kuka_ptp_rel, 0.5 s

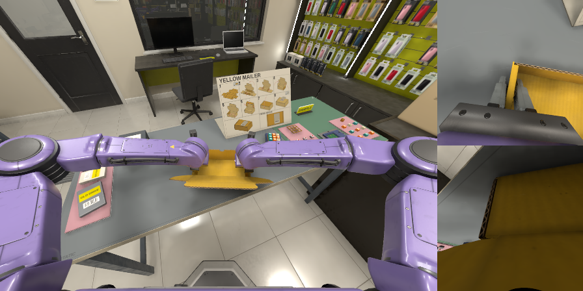R joints 108 38 67 117 -87 -90 -69, 511 -121 22, 48 -11 -87, 4 99 -11, 22. L joints 105 34 70 114 -88 -89 -70, 522 93 25, 50 9 -86, -1 -99 -11, 21. Torso joints 674. Base. Head 0 46. Camera 126 0 532, 70 0 -72, 0 -100 0

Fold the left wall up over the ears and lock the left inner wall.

R: PTP_REL {A1 0.00, A2 0.00, A3 0.03, A4 -0.04, A5 0.07, A6 0.11, A7 -0.08}
R: GRIP(13.4)
L: GRIP(20.4)
